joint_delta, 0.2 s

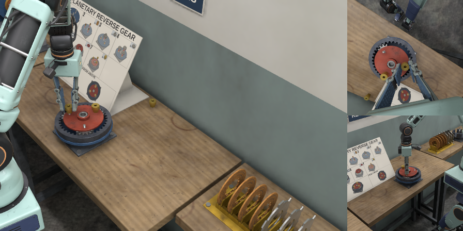R joints -1 29 51 120 -31 46 -164, 327 277 116, 0 0 -100, -82 57 0, 25. Torso joints 400. Base. Camera -28 -714 934, 48 61 -64, 82 -57 7

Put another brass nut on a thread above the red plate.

R509510513501484501514491
